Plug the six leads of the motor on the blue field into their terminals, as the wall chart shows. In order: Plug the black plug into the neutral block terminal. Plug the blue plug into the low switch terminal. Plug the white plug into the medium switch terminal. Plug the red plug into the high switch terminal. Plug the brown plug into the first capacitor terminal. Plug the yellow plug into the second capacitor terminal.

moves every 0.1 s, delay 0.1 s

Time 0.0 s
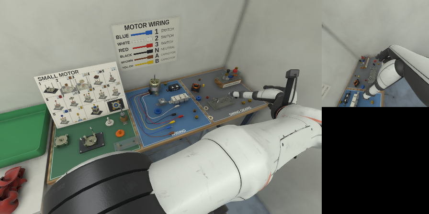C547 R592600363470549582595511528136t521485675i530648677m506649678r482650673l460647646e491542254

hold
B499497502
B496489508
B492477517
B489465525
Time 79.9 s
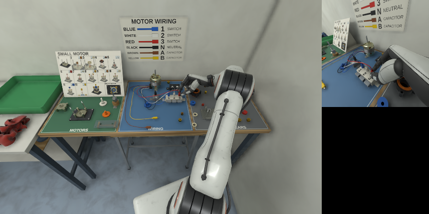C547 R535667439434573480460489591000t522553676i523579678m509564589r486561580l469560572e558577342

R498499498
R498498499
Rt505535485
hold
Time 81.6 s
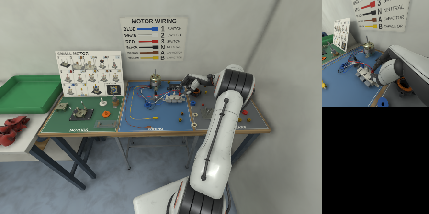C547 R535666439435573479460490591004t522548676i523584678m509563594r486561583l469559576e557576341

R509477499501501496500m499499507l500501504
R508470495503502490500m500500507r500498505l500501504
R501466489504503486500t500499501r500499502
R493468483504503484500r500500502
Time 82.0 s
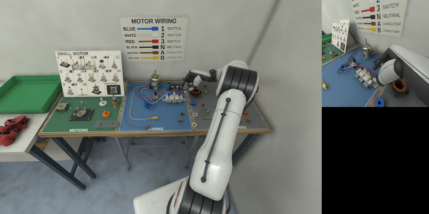C547 R539658438440578482461491591003t522549676i523585678m509561604r486557592l469557583e556570337

R485473478504503482500l501499501
R480479476504504482500
R476482474504504482500
R473485472504503482500
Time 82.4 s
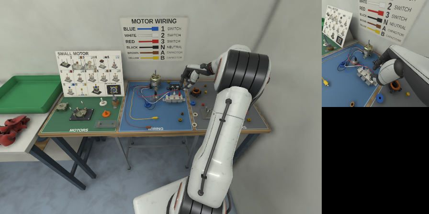C547 R535647431460591490465494593005t521548677i522585678m509562605r486557594l470556584e545549320

R470489471504503482500
R468492469503503482500
R469495470503503482500
R472496473503503484500
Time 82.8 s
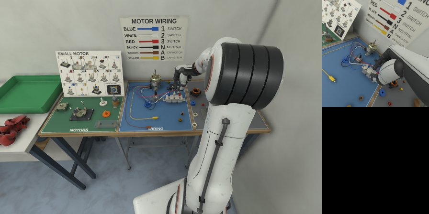C547 R523643417488599498470498595005t521548677i522585678m509562605r486557594l470555584e530536294

R476498478503502487500
R479500482502502489500
R482501484501502491500
R484501486501502493500
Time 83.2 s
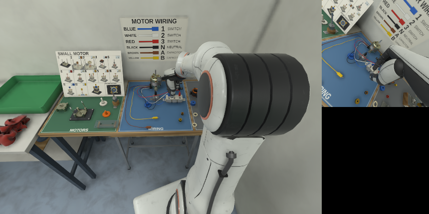C547 R514642409506600503473499596005t521548677i522585678m509562605r486557594l470555584e527534285

R486501487501502493500
R486502486501501493500
R485502486502501492500
R485503486502502492500
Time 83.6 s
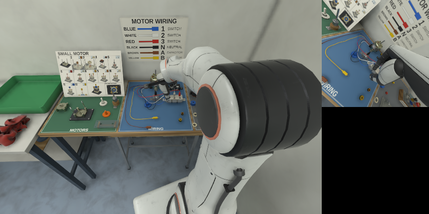C547 R508643404517598505475500597005t522548677i522585678m509562605r486557594l470555584e526533279

R482503485502502491500
R480505482502502490500
R476508479502503488500
R472512475503504486500
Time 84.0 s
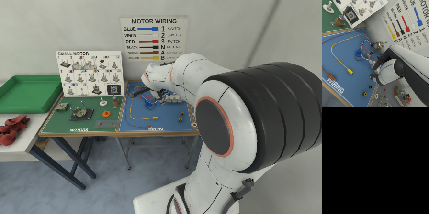C547 R500645396532594507478500598005t521548677i522585678m509562605r486557594l470555584e525533277

R468515473504504484500
R467518472504504482500
R469523473504504482500
R470530474503504482500
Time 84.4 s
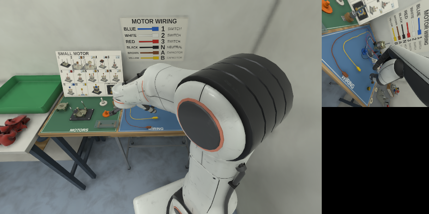C547 R488651385554583511484497599005t522548677i522585678m509562605r486557594l470555584e514535285

R476534478502504483500
R484535484502503486500
R492532489501503490500
R498523495
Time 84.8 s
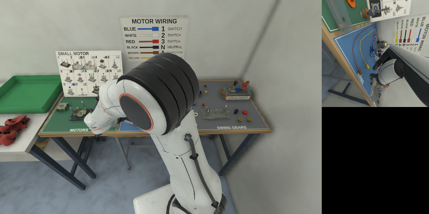C547 R480663377571569512488495599005t522548677i522585678m509562605r486557594l470555584e498541294

R501514498
hold
hold
hold
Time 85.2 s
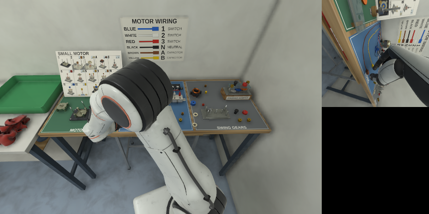C547 R479670375574566511489496599005t522548677i522585678m509562605r486557594l470555584e491545298

hold
hold
R503500501
hold
hold
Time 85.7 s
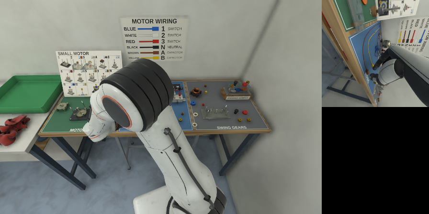C547 R479670376574566510489496599005t522548677i522585678m509562605r486557594l470555584e492545298

hold
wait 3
R505505499502499499500
R508511499503498499500
R507513498
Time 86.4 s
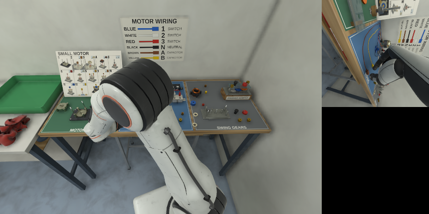C547 R480670376574566512489495599005t522548677i522585678m509562605r486557594l470555584e491545298

R503512499501499500500
R501510500
R501507500
R502503499
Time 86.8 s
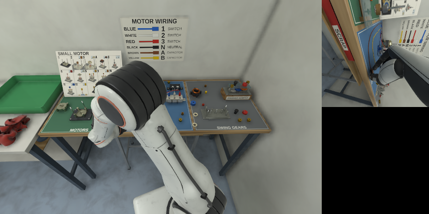C547 R481676376575565514487493599005t520548677i522585678m509562605r486557594l470555584e488548300

Rt502500500
Rt503503500i500498500
R502501500t502505500i500496500
Ri500496500
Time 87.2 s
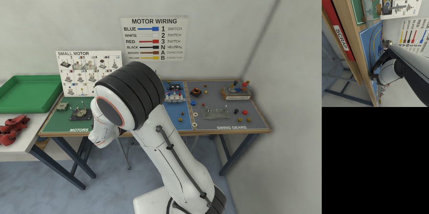C547 R481677376575565514487493599003t519549677i522584678m509562605r486557594l470555584e488548300

Rt502506500i500496500
Rt503501500i501495500
Rt503507498i501494498m500500499r500500499l500500499
Rt504514495i502488495m500500495r500500496l500500497
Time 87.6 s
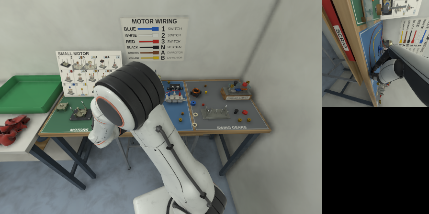C547 R481677376575565514487493599000t519551677i522581679m509562605r486557594l470555584e488548300

Rt504520493i503482493l501500496
Rm500500495r500500496l501501496
Rm500500496r500500496l501501496
R502500499m500500496r500500496
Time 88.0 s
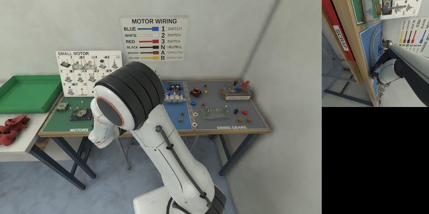C547 R481677376575565514487493599000t519554676i523581678m509562599r486557589l470556580e488548300

Rm500500496r499501496l500501497
Rm500500496r499501496l500501497
Rm500500496r500501496l500501497
Rm500500496r500501496l500501497
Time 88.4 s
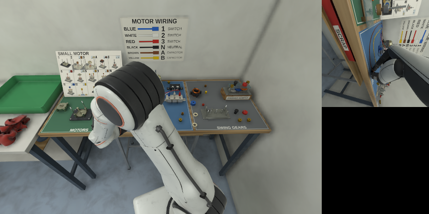C547 R481677376575565515487493599000t519554676i523581678m509563594r486558583l470558575e488548300

R501499499m500500496l500501497
R499491500m500501497r499502498l500501498
R497481501500500501500t503514496i502485495m500501498l500501499
R496469506499500506500t503509498i502490497m500501498r500502499
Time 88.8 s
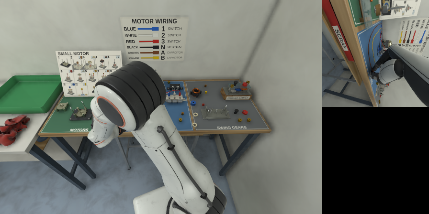C547 R481674376574565514487493599000t519553676i523581678m510564590r486559580l469559572e488547300

R497462513498499510500t502507498i501492497r500502499
R502457522497499514500t502509497
R507460528496499517500t502511497i501490497
R511465534496498519500t503513496i502488496m500500501
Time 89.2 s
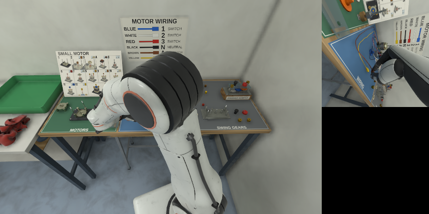C547 R479659383563577513487494599000t519552676i523581678m510564588r486561580l469560572e502539293

R515471537496498518500t503515495i503486495
R518476539497498518500t503517494i503484494
R519481539497498518500t503518494i503483494
R520485539497498517500
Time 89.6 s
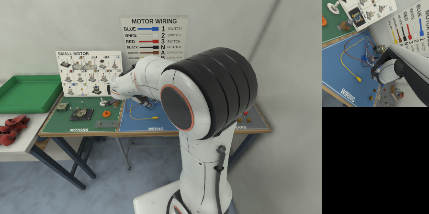C547 R484649399539591508485497599000t519553676i524580678m510564589r486561580l469560572e516535288

R520488538498498516500
R518492532499498514500
R517494529499499513500
R515496525499499511500
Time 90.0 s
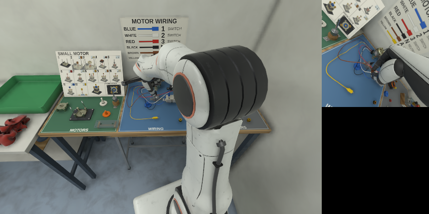C547 R490644414518598505483498598000t519553676i524580678m510564589r486561580l469560572e520535291

R514498523499499510500
R514499522499499510500
R514500521498499510500
R515500523498499510500
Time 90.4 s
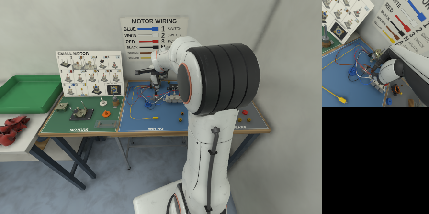C547 R495643424503600502482498598000t519553676i524580678m510564589r486561580l469560572e522537298

R516500526499499511500
R519502529498499513500
R522503533497498515500
R525506537498498517500
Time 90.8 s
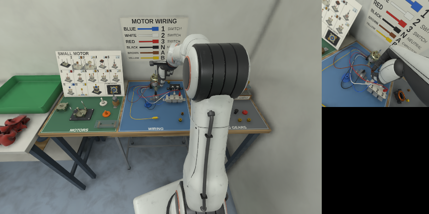C547 R502644437486599498480499598000t519553676i524580678m510564589r486561580l469560572e525541309

R527508540498499518500
R528512540497499519500
R527515538497498519500
R526519532497498518500
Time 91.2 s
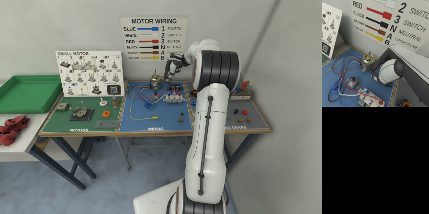C547 R512647454461592492477498597000t519553676i524580678m510564589r486561580l469560572e534554328

R524520528497499517500t505518494
R521523523498500515500
R520527518498500514500
R516526512498500511500
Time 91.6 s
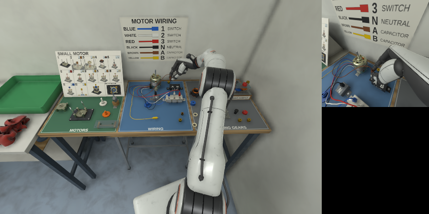C547 R522656466442580487475497597000t520553676i524580678m510564589r486561580l469560572e545576345

R510520505
R504511500
R500504499
R499500499t504512497i501488496m499500499
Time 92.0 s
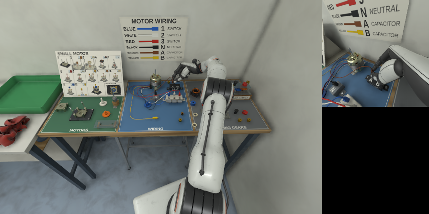C547 R525663468436575486475497597000t520553676i524580678m510564589r486561580l469560572e550590351

Rt503507498i499493497
hold
Rt503508498i501493498
Ri501493498
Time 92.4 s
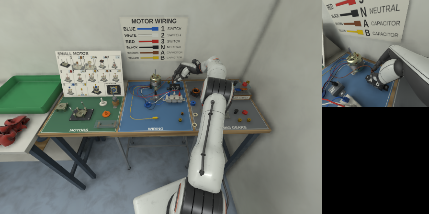C547 R525663468436576486476497597000t520552676i523580677m509564589r486561580l469560572e550590351

R497499498
hold
R498498498
hold
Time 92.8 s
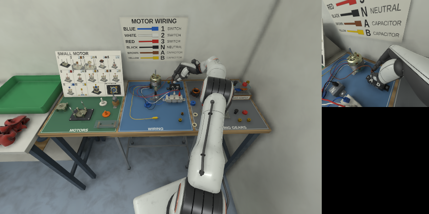C547 R525663468436576486476497597000t521552677i523581678m509564588r486561580l469560572e550590351

hold
hold
Rt501509498
hold
hold
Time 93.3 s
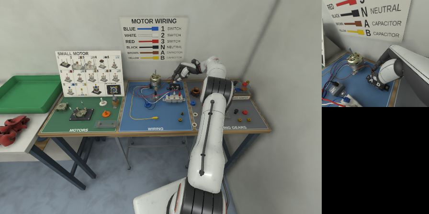C547 R525663468436576486476497597000t520552677i523581678m509564588r486561580l469560572e550589351

hold
hold
R501500499
R502501498
R502502498
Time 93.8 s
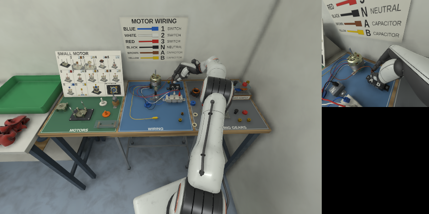C547 R525663468436576486476497597000t520552677i523581678m509564588r486561580l469560572e550590351

R500503499
R499504499
R499504499
R500503499
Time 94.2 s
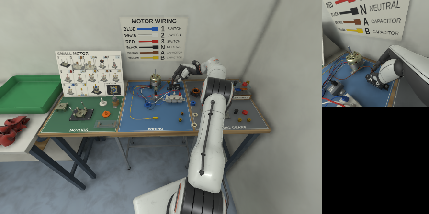C547 R525665468436576486476497597000t520552677i523581678m509564588r486561580l469560572e550591351

Rt500508497
R499501498t500510497i501490497
Rt501512496i502488496m500500501
Rt501514495i502487495
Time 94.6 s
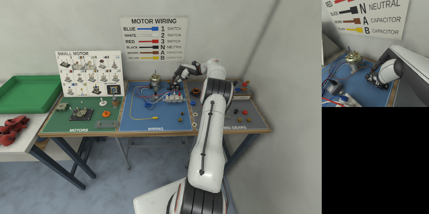C547 R525665468436575486476497597000t520552677i523581678m509564588r486561580l469560572e550591351

Rt502516495i503485495
Rt502521492i503480492
R499503498t504532487i506469486l501500501
R498506498t504535485i506466484
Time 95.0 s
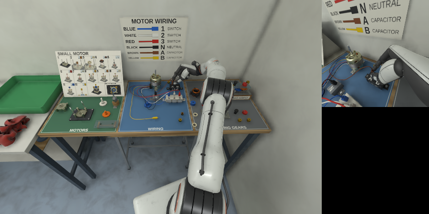C547 R525666468436575486476497597000t519553676i523580678m509564589r486561580l469560572e550591351

R498509498l501500500
R497511498
R496512498
R496512497
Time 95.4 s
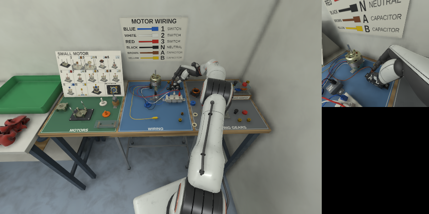C547 R525667468436575487476497597000t519554676i524580678m509564589r486561580l469560572e550592352

R496512497t506534485
hold
R497507498
R498503498
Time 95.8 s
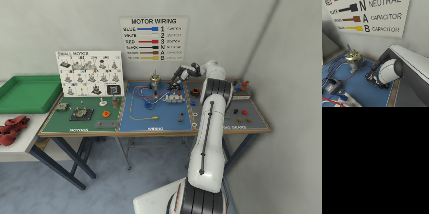C547 R525668469436575487476496597000t520555675i524581678m509564589r486561580l469560572e550592352

R499501498
R499499498
R499498498
R499498499
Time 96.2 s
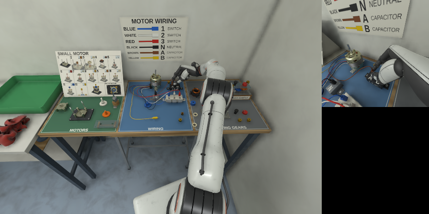C547 R525667468436576486476497597000t520555675i524581678m509564589r486561580l469560572e550591351

R499498499
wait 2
Rt503518494i502482493
Rt501500500i500499500
Rt500499500i500501500
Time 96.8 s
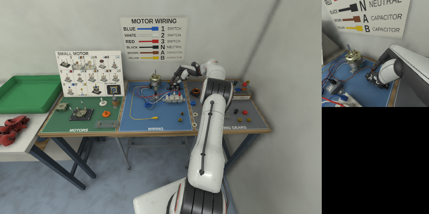C547 R525667468436576486476497597000t519554676i524581678m509564589r486561580l469560572e550591351

Rt500499500i500501500
Rt500499499i500501499
Rt501499500i500502500
Rt501499500i500502500
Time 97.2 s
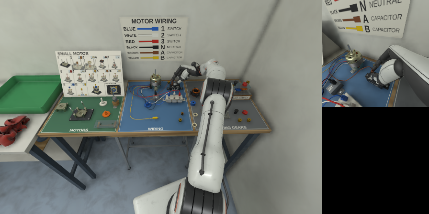C547 R525667468436576486476497597001t519552676i524583678m509564589r486561580l469560572e550591351

Ri500501500
R500498499i500499500
R501498499
R503493499
R507487499t500498500m500499502r501499502l500499502
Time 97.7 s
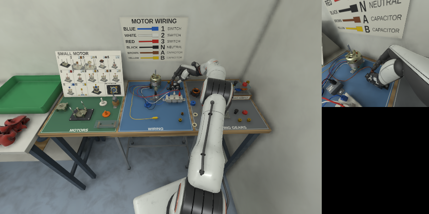C547 R526666468436576486476497597002t519551676i524584678m509564589r486561580l469560572e551591351

R510477497501500497500m500500503l499499502
R511468492502501491500i499500500m500500503r500499502
R506464485503501486500t502499501i499501500m500501505r500497504l500499502
R499467479504501483500i499501500m500498509r500495505l502497505
